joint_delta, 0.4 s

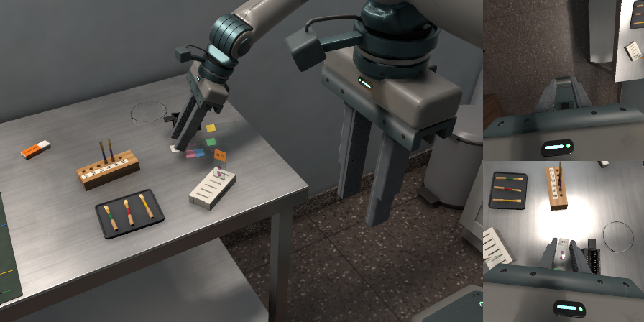R joints 64 81 -79 96 68 -49 33, 612 -631 24, 49 -9 -87, -18 -98 0, 32. L joints 106 5 -85 79 -75 99 -104, 597 -73 304, 0 0 -100, 0 -100 0, 38. Torso joints 663. Camera 889 207 678, -35 -69 -64, -88 47 -2

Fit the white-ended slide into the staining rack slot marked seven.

R492496497494495511503500 L500500500499500500500500
